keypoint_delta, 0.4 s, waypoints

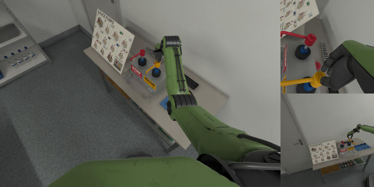R 109 594 582, 2 100 0, -12 0 99, 11, tips 15 34 124, 24 60 126, 6 60 125, -10 40 66. Base. Camera 875, 0 87 50, 100 0 0

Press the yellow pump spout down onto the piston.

R499511499500499504501499495t500500500i500500500m500500501r500500500 B500500500
